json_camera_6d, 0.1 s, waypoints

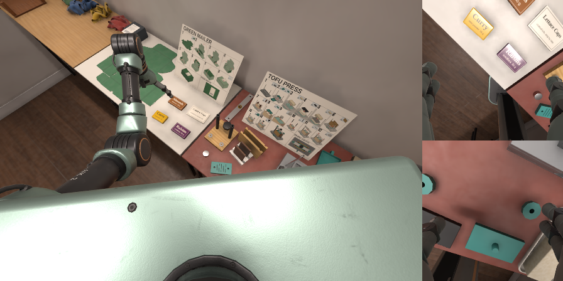R 272 223 734, 4 36 93, 98 18 -11, 116, tips 0 -67 145, 12 66 146, -12 66 146. L -253 -193 700, 0 40 92, 99 -10 4, 126, tips 0 75 145, 12 -74 147, -12 -74 147. Base. Camera 832, 0 -40 -92
{"right": {"position": [0.272, 0.223, 0.734], "rotation": [0.208, -0.917, 0.341, 0.977, 0.181, -0.109], "gripper": 0.116, "thumb": [0.000, -0.067, 0.145], "index": [0.012, 0.066, 0.146], "middle": [-0.012, 0.066, 0.146]}, "left": {"position": [-0.253, -0.193, 0.700], "rotation": [-0.112, -0.912, 0.394, 0.994, -0.103, 0.044], "gripper": 0.126, "thumb": [0.000, 0.075, 0.145], "index": [0.012, -0.074, 0.147], "middle": [-0.012, -0.074, 0.147]}, "base": [0.000, 0.000, 0.000]}

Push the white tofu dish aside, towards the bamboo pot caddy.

{"right": {"position": [0.280, 0.263, 0.738], "rotation": [0.627, -0.715, 0.310, 0.779, 0.574, -0.253], "gripper": 0.117, "thumb": [0.000, -0.068, 0.145], "index": [0.012, 0.067, 0.146], "middle": [-0.012, 0.067, 0.146]}, "left": {"position": [-0.254, -0.193, 0.700], "rotation": [-0.112, -0.912, 0.394, 0.994, -0.103, 0.044], "gripper": 0.126, "thumb": [0.000, 0.075, 0.145], "index": [0.012, -0.074, 0.147], "middle": [-0.012, -0.074, 0.147]}, "base": [0.000, 0.000, 0.001]}
